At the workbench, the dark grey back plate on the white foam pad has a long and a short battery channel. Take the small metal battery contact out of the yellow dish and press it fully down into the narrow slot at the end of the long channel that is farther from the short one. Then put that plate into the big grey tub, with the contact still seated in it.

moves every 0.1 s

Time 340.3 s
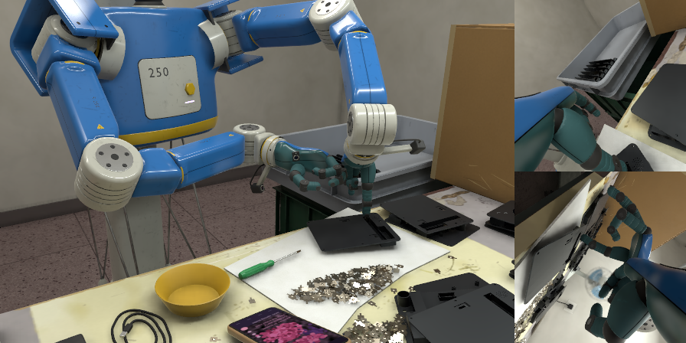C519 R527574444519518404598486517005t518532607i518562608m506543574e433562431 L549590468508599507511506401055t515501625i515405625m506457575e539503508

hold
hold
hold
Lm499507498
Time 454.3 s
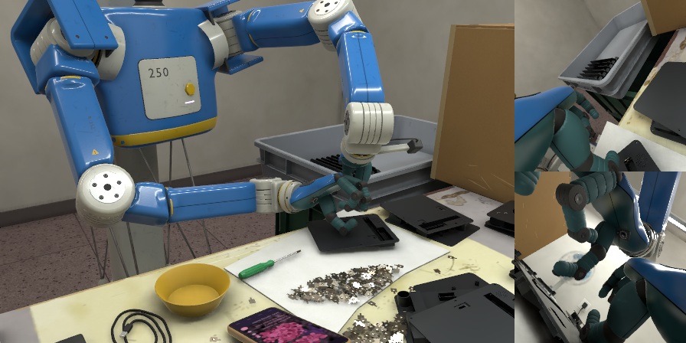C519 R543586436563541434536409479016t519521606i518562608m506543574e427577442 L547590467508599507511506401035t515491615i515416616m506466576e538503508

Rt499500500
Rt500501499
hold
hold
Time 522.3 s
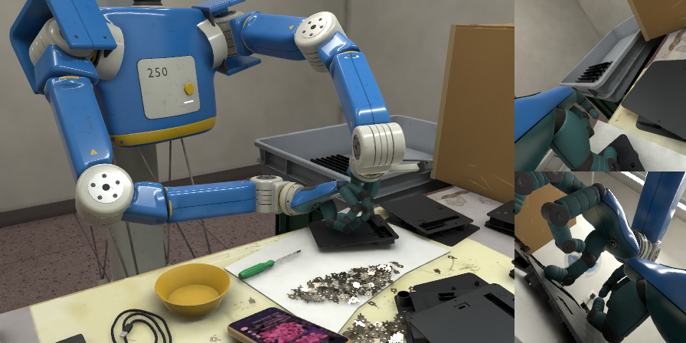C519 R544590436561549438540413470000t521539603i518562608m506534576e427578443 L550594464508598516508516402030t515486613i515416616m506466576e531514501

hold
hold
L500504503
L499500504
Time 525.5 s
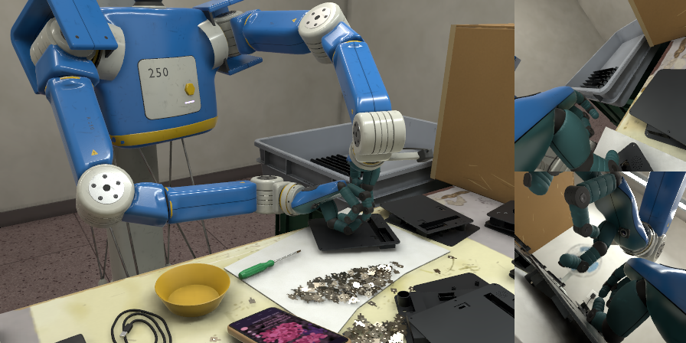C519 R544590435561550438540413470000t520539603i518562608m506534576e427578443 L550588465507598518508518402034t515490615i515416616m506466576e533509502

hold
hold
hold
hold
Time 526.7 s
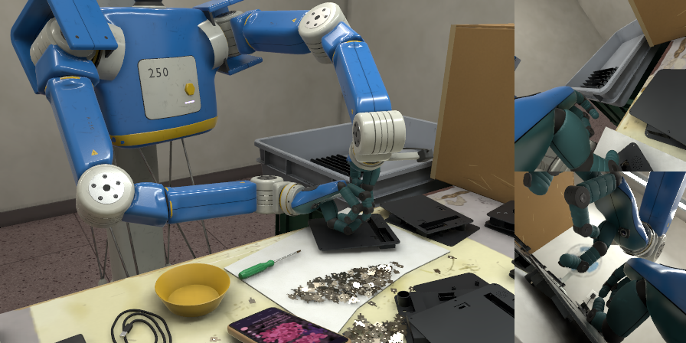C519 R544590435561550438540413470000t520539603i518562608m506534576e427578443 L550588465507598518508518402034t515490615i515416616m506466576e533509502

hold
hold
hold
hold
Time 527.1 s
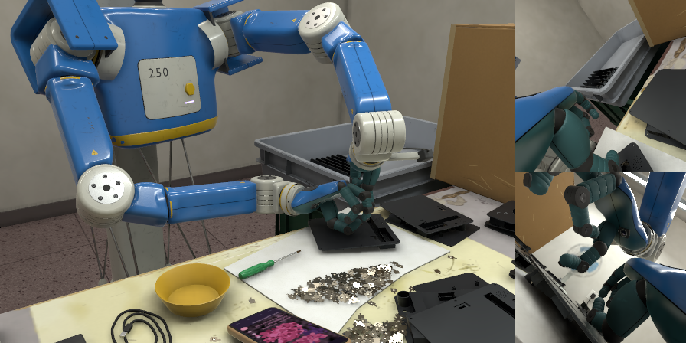C519 R544590435561550438540413470000t520539603i518562608m506534576e427578443 L550588465507598518508518402034t515490615i515416616m506466576e533509502

hold
hold
hold
hold
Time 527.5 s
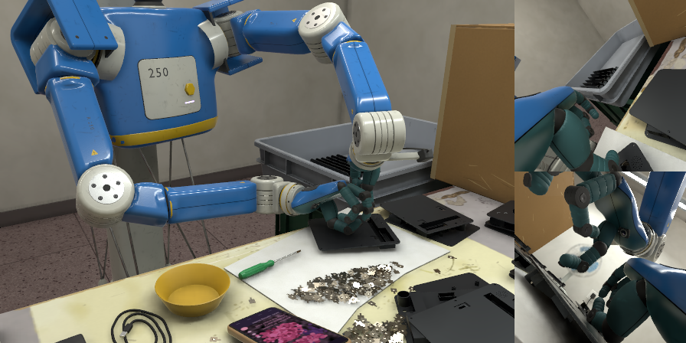C519 R544590435561550438540413470000t520539603i518562608m506534576e427578443 L550588465507598518508518402034t515490615i515416616m506466576e533509502

hold
hold
hold
hold
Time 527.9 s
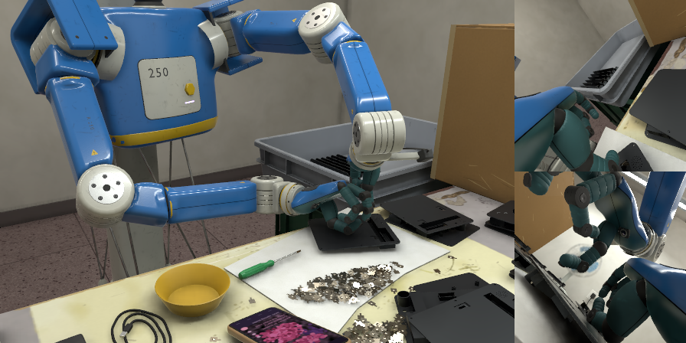C519 R544590435561550438540413470000t520539603i518562608m506534576e427578443 L550588465507598518508518402034t515490615i515416616m506466576e533509502

hold
hold
hold
hold
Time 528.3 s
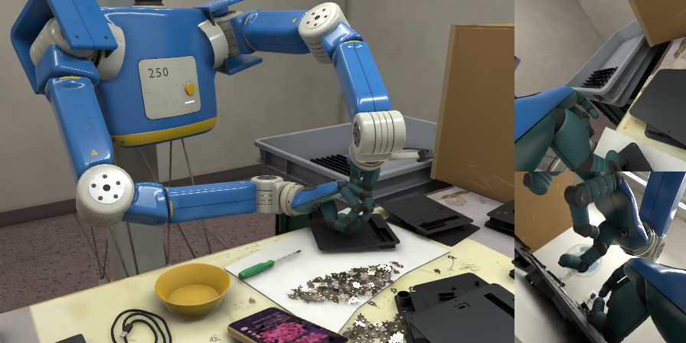C519 R544590435561550438540413470000t520539603i518562608m506534576e427578443 L550588465507598518508518402034t515490615i515416616m506466576e533509502

hold
hold
hold
hold
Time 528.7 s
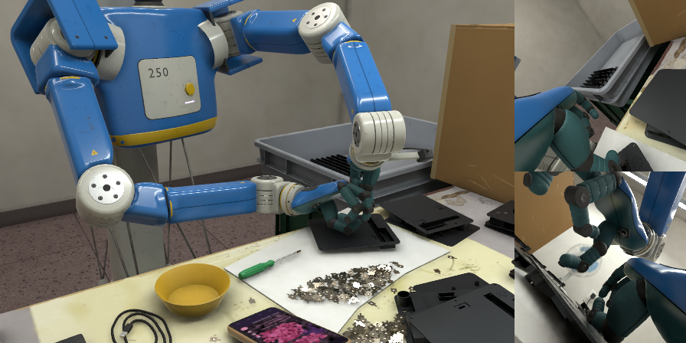C519 R544590435561550438540413470000t520539603i518562608m506534576e427578443 L550588465507598518508518402034t515490615i515416616m506466576e533509502

hold
hold
hold
hold
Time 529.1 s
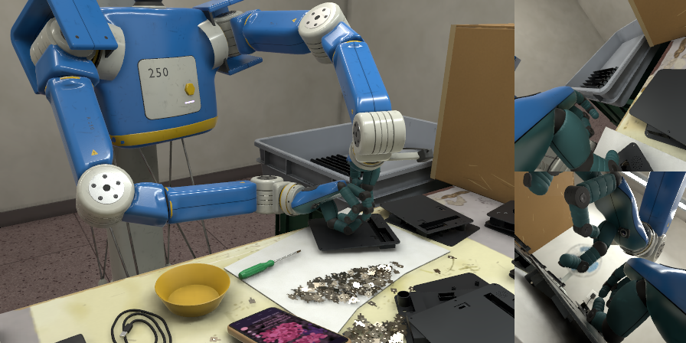C519 R544590435561550438540413470000t520539603i518562608m506534576e427578443 L550588465507598518508518402034t515490615i515416616m506466576e533509502

hold
hold
hold
hold
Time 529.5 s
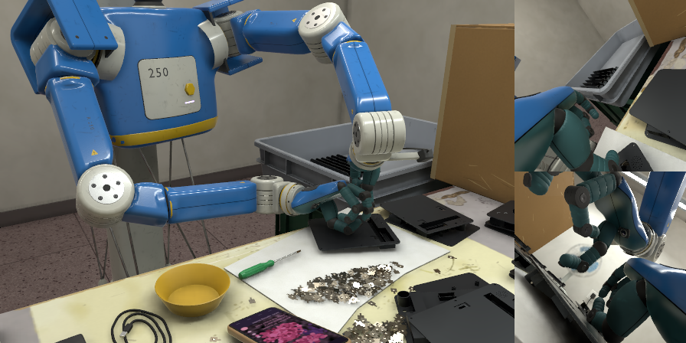C519 R544590435561550438540413470000t520539603i518562608m506534576e427578443 L550588465507598518508518402034t515490615i515416616m506466576e533509502

hold
hold
hold
hold
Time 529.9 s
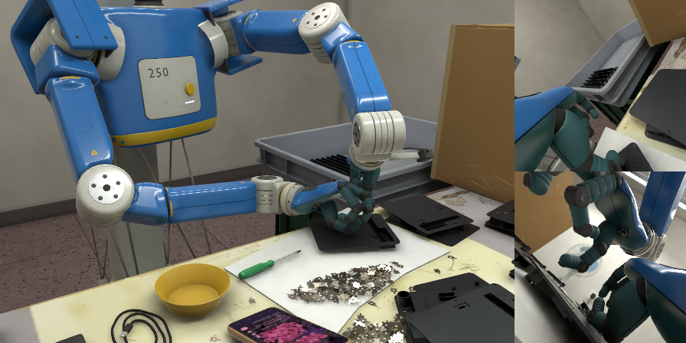C519 R544590435561550438540413470000t520539603i518562608m506534576e427578443 L550588465507598518508518402034t515490615i515416616m506466576e533509502

hold
hold
hold
hold
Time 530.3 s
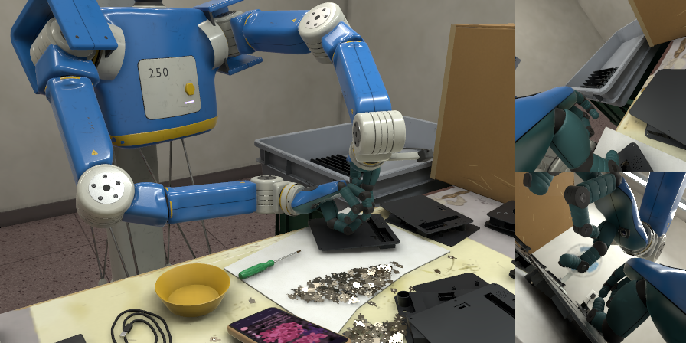C519 R544590435561550438540413470000t520539603i518562608m506534576e427578443 L550588465507598518508518402034t515490615i515416616m506466576e533509502

hold
hold
hold
hold
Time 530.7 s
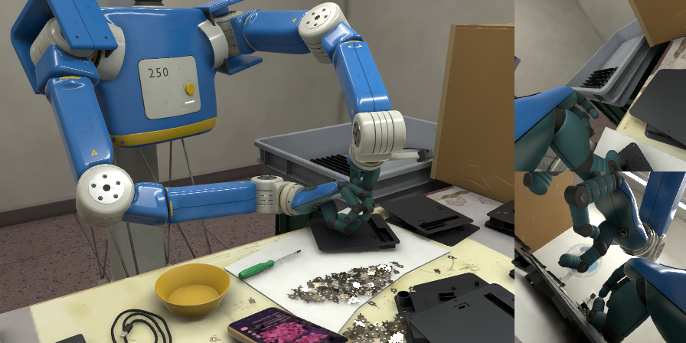C519 R544590435561550438540413470000t520539603i518562608m506534576e427578443 L550588465507598518508518402034t515490615i515416616m506466576e533509502

hold
hold
hold
hold
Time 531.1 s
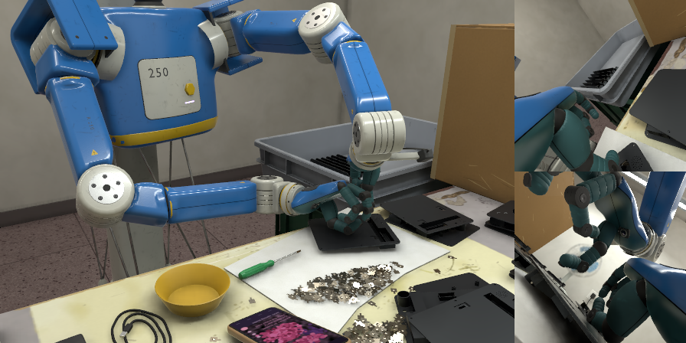C519 R544590435561550438540413470000t520539603i518562608m506534576e427578443 L550588465507598518508518402034t515490615i515416616m506466576e533509502

hold
hold
hold
hold
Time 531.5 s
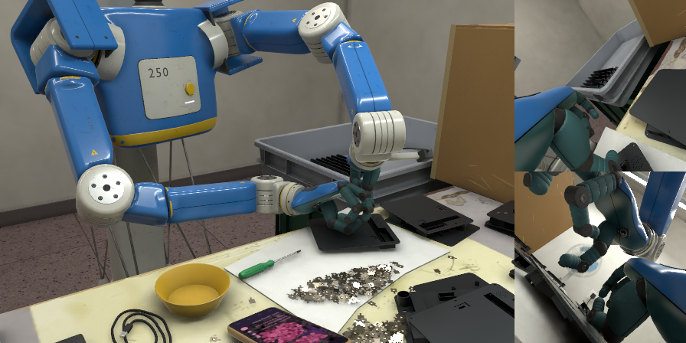C519 R544590435561550438540413470000t520539603i518562608m506534576e427578443 L550588465507598518508518402034t515490615i515416616m506466576e533509502

hold
hold
hold
hold
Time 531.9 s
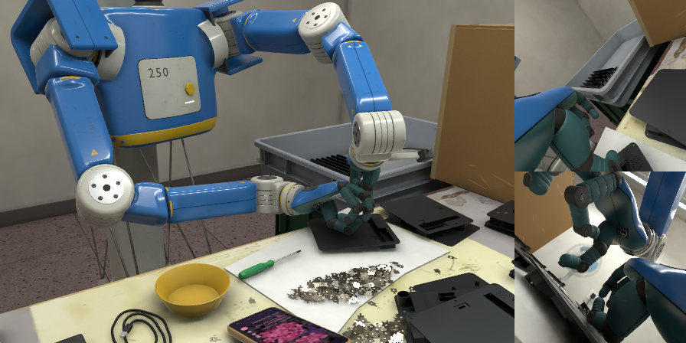C519 R544590435561550438540413470000t520539603i518562608m506534576e427578443 L550588465507598518508518402034t515490615i515416616m506466576e533509502

R497500504
R495500508
R494500510
R494499511
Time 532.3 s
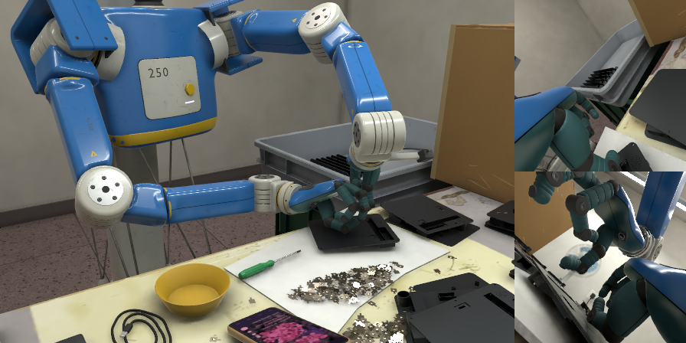C519 R543591437561550438540413470000t520540602i518562608m506534576e426579443 L550588465507598518508518402034t515490615i515416616m506466576e533509502

R494499511e499501501
R493499511
R493499511
R493499511
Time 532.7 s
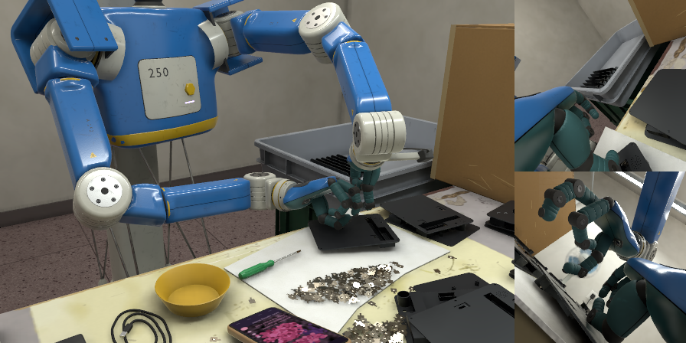C519 R540591442561550438540413470000t520539603i518562608m506534576e424579444 L550588465507598518508518402034t515490615i515416616m506466576e533509502

R494499510
R495499508
R497499506
hold
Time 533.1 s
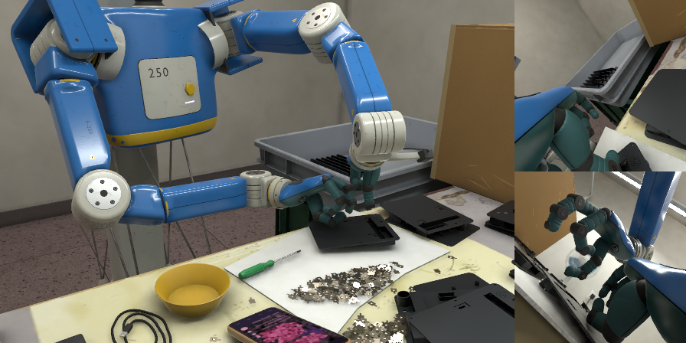C519 R538591445561550438540413470000t520539603i518562608m506534576e424581445 L550588465507598518508518402034t515490615i515416616m506466576e533509502

hold
hold
hold
hold
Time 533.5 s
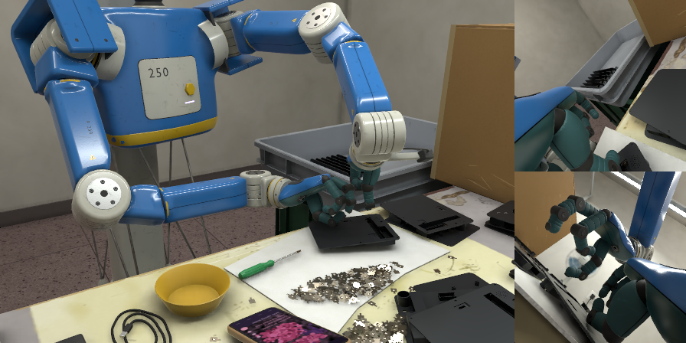C519 R538591445561549438540413470000t520539603i518562608m506534576e424581445 L550588465507598518508518402034t515490615i515416616m506466576e533509502

hold
hold
hold
hold
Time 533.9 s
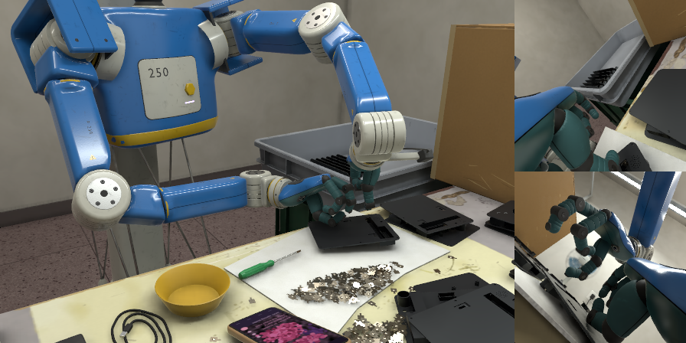C519 R538591445561550438540413470000t520539603i518562608m506534576e424581445 L550588465507598518508518402034t515490615i515416616m506466576e533509502

hold
hold
hold
hold
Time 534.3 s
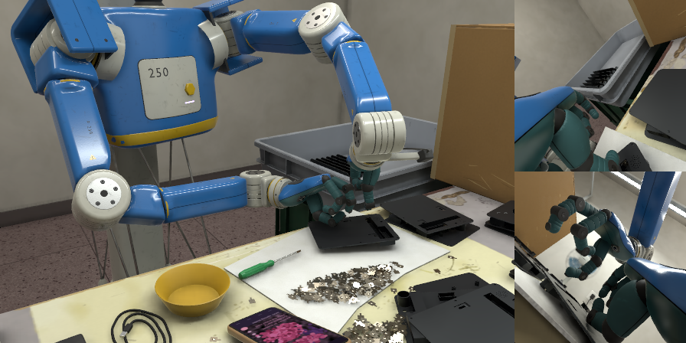C519 R538591445561550438540413470000t520539603i518562608m506534576e424581445 L550588465507598518508518402034t515490615i515416616m506466576e533509502

hold
R499498500 L499498501
R499494500e501494499 L499494501e497496498
R500488500e501488499 L500488501e497490498
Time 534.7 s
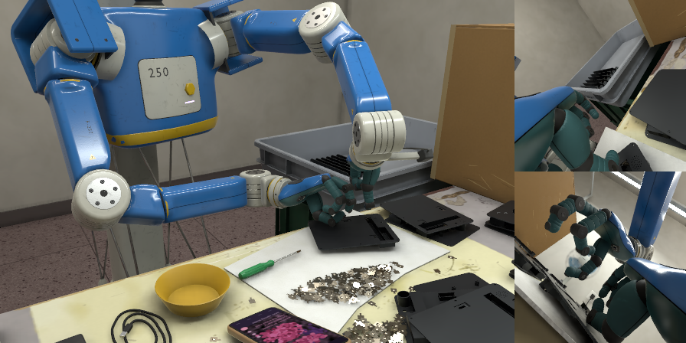C519 R538590445561550438540413470000t520538603i518562608m506534576e423580445 L550588465507598518508518402034t515490615i515416616m506466576e533508502

R500481501e501481499 L499481501e498484498
R499475501e501478499 L499475501e499480499
R499470501e500477499 L499470501e500475500
R499472500e500478499 L499472501e499477500
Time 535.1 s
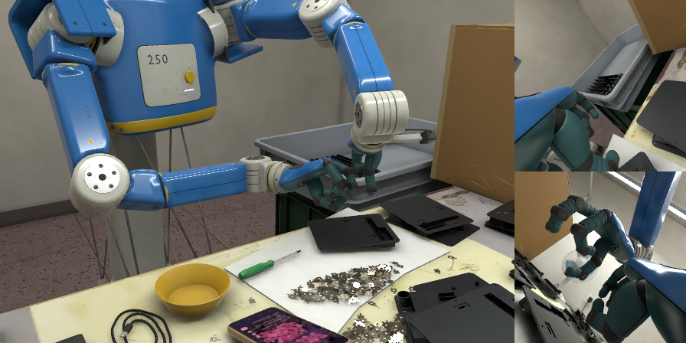C519 R539581445561549438540413470000t520538603i518562608m506534576e424572445 L550579465507598518508518402034t515490615i515416616m506466576e533499502

R499475500e500478500 L499475501e499480499
R499478500e500478500 L499477501e499482499
R500477501e501478500 L499477501e499481499
R500478501e501478500 L499478501e499482498
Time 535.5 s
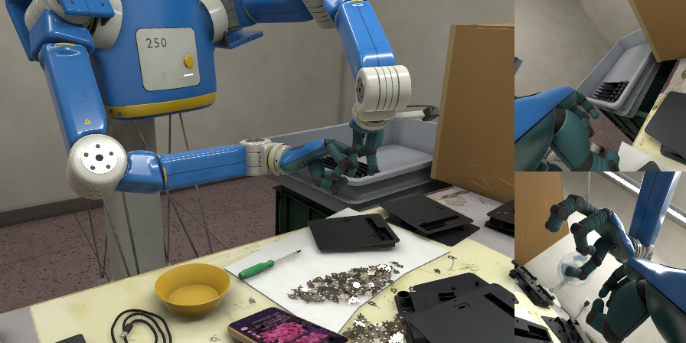C519 R539572445561549438540413470000t520538603i518562608m506534576e424563445 L550569465507598518508518402034t515490615i515416616m506466576e533490502

R499478501e501478500 L500478501e498482498
R499477501e500478500 L499477501e499481498
R499477500e500478500 L499477501e499481499
R499476500e500478500 L499476501e499480499
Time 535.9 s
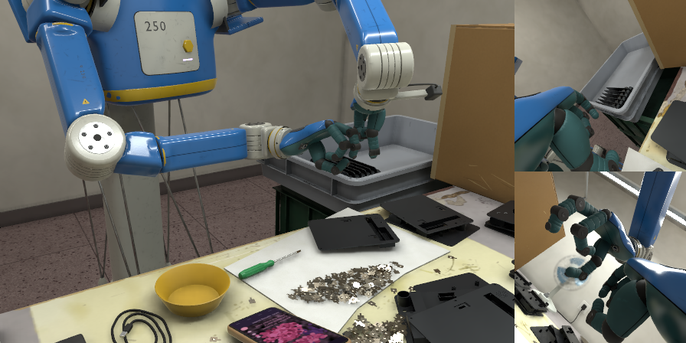C519 R539564445561549438540413470000t520538603i518562608m506534576e424554445 L550562465507598518508518402034t515490615i515416616m506466576e533481502

R499477501e500478500 L499477501e499481498
R499478501e501478500 L499478501e498481498
R499481501e501479501 L499481501e498484498
R500487500e501482501 L499486501e498489498
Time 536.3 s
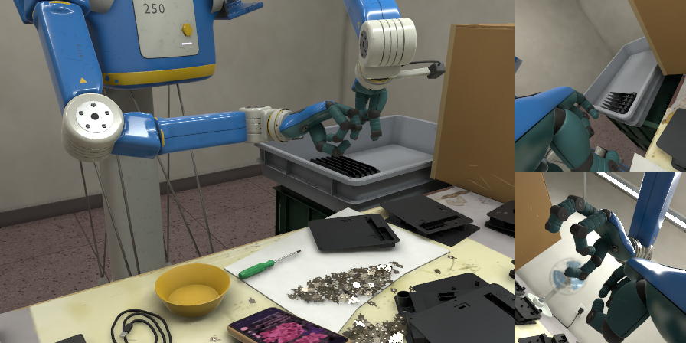C519 R538554445561549438540413470000t520538603i518562608m506534576e424545445 L550552465507598518508518402034t515490615i515416616m506466576e533473502

hold
hold
R499498501
hold
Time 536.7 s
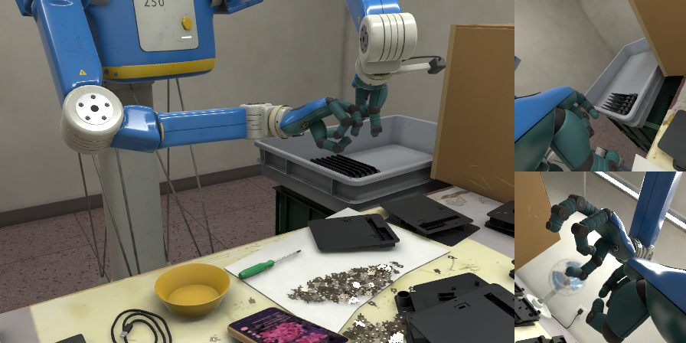C519 R539553445561549438540413470000t520538603i518562608m506534576e424543445 L550551465507598518508518402034t515490615i515416616m506466576e533471502

hold
L499498501
Rt501500500
Rt504501501i499505503m500500502
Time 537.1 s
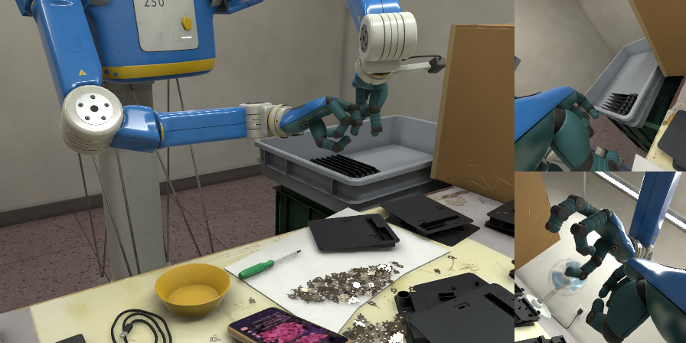C519 R538553445561549438540413470000t520538603i518562608m506534576e424543445 L550551465507598518508518402034t515490615i515416616m506466576e533471502

Rt521512502i499524510m499505519
Rt537529496i501550508m499546549
Rt538544483i504568489m499591541
Rt519551470i507551483m499605507
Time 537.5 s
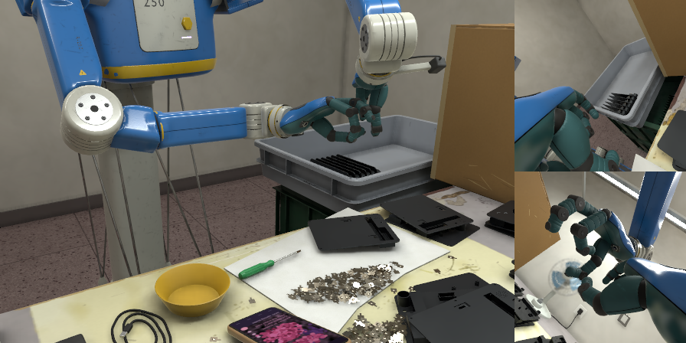C519 R538553445561549438540413470017t558563602i518613616m505577627e424543445 L550551465507598518508518402034t515490615i515416616m506466576e533471502

Rt497541472i508525485m499570482
Rt489524483i506509493m500529481
Rt495508493i502500501m500507493
Rt498492505i494476518m499479512
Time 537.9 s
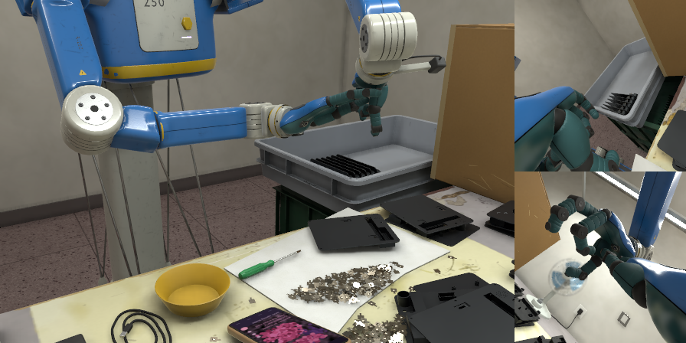C519 R538553445561549438540413470026t558603574i526640601m504648608e424543445 L550551465507598518508518402034t515490615i515416616m506466576e533471502

Rt494476513i490443528m499427513
Rt483463512i493421519m501403478
Rt470455502i498437506m503428454
Rt473464495m502470459
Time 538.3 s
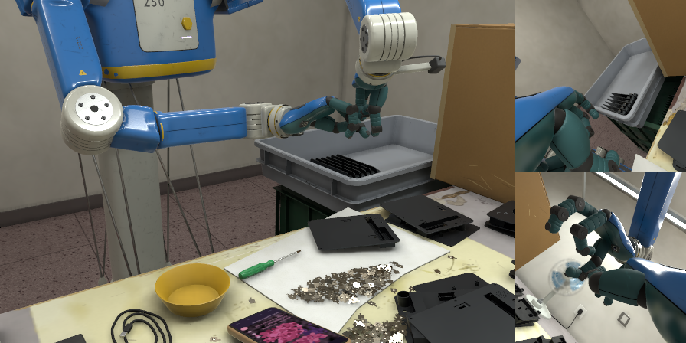C519 R538553445561549438540413470000t541568587i516563628m505549595e424543445 L550551465507598518508518402034t515490615i515416616m506466576e533471502

Rt482479494i501489498m501494484
Rt491492496i500497499m500498493
Rt497498498i500497499m500500495
Rt498497499i500495499m500500496
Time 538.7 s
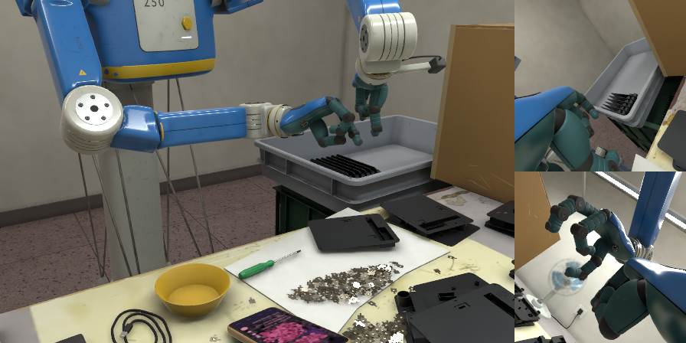C519 R538553445561549438540413470000t523547581i517551626m506544576e424543445 L550551465507598518508518402034t515490615i515416616m506466576e533471502

hold
hold
hold
Rt499500500
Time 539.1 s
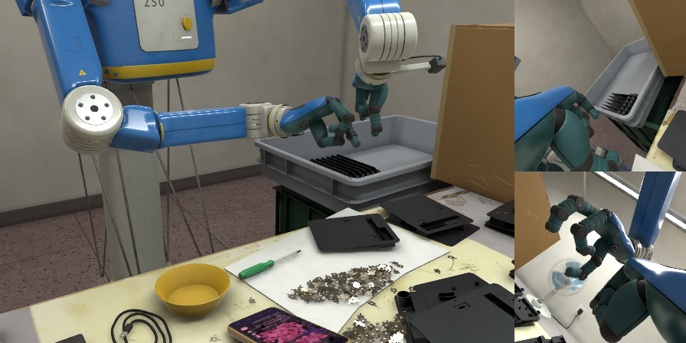C519 R538553445561549438540413470000t522544580i517547624m506544574e424543445 L550551465507598518508518402034t515490615i515416616m506466576e533471502

hold
hold
hold
hold
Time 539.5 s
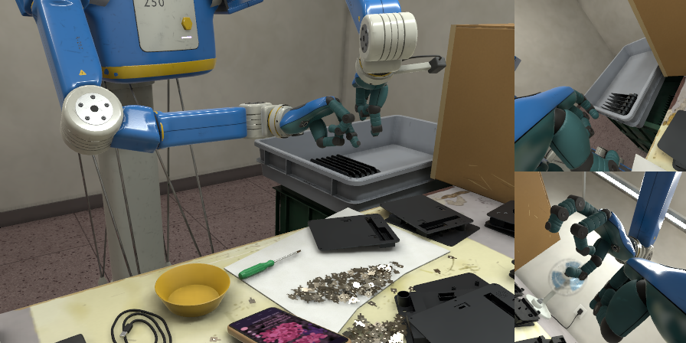C519 R538553445561549438540413470000t521544580i517546624m506543574e424543445 L550551465507598518508518402034t515490615i515416616m506466576e533471502

hold
hold
hold
hold
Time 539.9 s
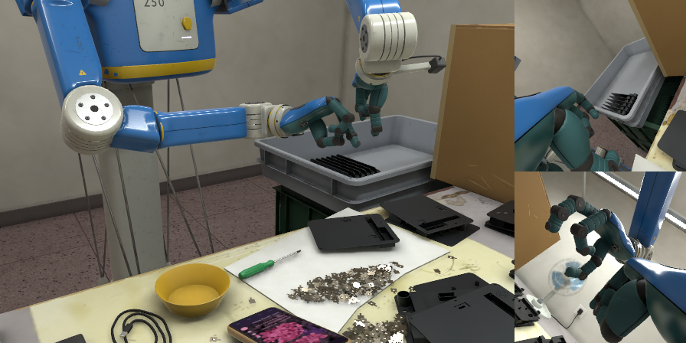C519 R538553445561549438540413470000t521544580i517546624m506543574e424543445 L550551465507598518508518402034t515490615i515416616m506466576e533471502

hold
hold
hold
hold
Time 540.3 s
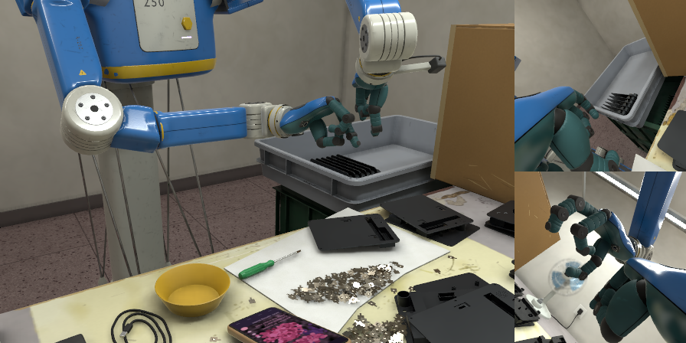C519 R538553445561549438540413470000t521544580i517546624m506543574e424543445 L550551465507598518508518402034t515490615i515416616m506466576e533471502

hold
hold
hold
hold
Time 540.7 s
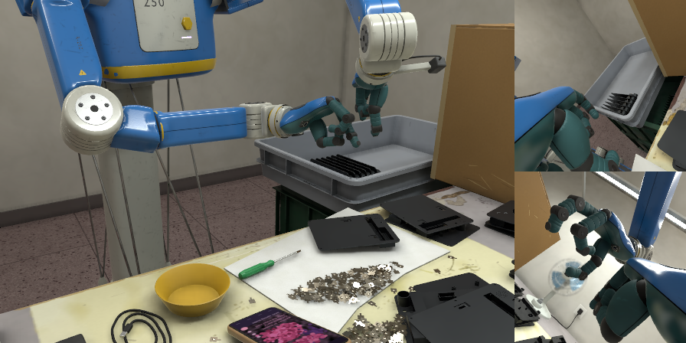C519 R538553445561549438540413470000t521544580i517546624m506543574e424543445 L550551465507598518508518402034t515490615i515416616m506466576e533471502

hold
hold
hold
hold
